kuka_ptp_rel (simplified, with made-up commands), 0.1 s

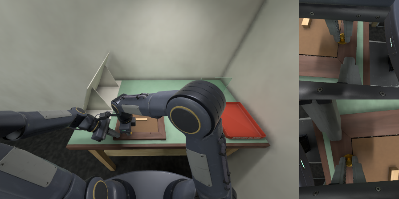R joints -56 46 -10 92 -4 59 -40, 348 115 894, -5 0 -100, 100 1 -5, 11. L joints 19 11 0 125 25 53 -125, 329 175 895, 0 -66 -76, -100 -1 0, 0. Torso joints 445. Base. Head 0 46. Camera 52 1 1460, 70 0 -72, 0 -100 0

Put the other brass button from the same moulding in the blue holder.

R: PTP_REL {A1 0.58, A2 0.28, A3 0.25, A4 -0.82, A5 0.40, A6 1.05, A7 -0.51}
R: GRIP(0.0)
L: GRIP(0.4)
